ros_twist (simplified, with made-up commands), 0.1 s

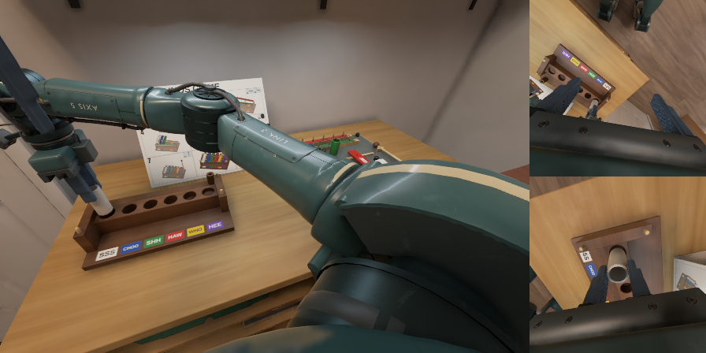R 594 -63 135, -1 -1 -100, 87 -50 0, 30. L 352 -2 369, 0 0 -100, 0 100 0, 110. Base. Head -48 38. Camera 87 -64 442, 52 -59 -62, -75 -67 0

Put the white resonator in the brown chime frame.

right_twist: {linear: {x: -0.001, y: 0.003, z: -0.024}, angular: {x: -0.03, y: -0.03, z: 0.00}}
right_gripper: {position: 0.024}
left_twist: {linear: {x: 0.000, y: 0.000, z: 0.000}, angular: {x: 0.00, y: 0.00, z: 0.00}}
left_gripper: {position: 0.110}
cmd_vel: {linear: {x: 0.000, y: 0.000}, angular: {z: 0.00}}
head: {pan: 0.00, tilt: 0.00}
